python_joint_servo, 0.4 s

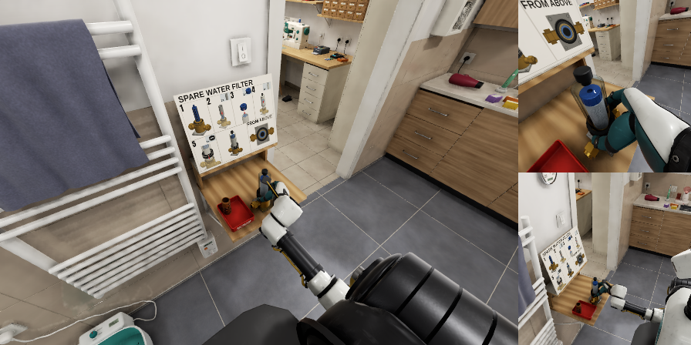R joints -6 18 105 -17 -52 102, 484 -374 67, 67 23 -71, 32 -95 -1, 54, tips 15 12 124, 24 81 125, 6 81 125, -10 42 56, -22 41 51. Torso joints 378. Base. Head -35 43. Camera 68 -52 684, 59 -41 -69, -57 -82 1
arm.servo_j([-0.101, 0.314, 1.828, -0.290, -0.906, 1.782])
arm.gripper.move(0.054)
arm.move_thumb(0.015, 0.012, 0.124)
arm.move_index(0.024, 0.081, 0.125)
arm.move_middle(0.006, 0.081, 0.125)
arm.move_ring(-0.010, 0.042, 0.056)
arm.move_little(-0.022, 0.041, 0.051)
torso.move(0.378)
base.move(0.000, 0.000, 0.000)
head.move(-0.603, 0.744)

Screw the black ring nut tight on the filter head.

arm.servo_j([0.194, -0.022, 1.487, -0.957, -1.401, 2.365])
arm.gripper.move(0.039)
arm.move_thumb(0.016, 0.023, 0.123)
arm.move_index(0.023, 0.075, 0.125)
arm.move_middle(0.006, 0.075, 0.124)
arm.move_little(-0.021, 0.040, 0.052)
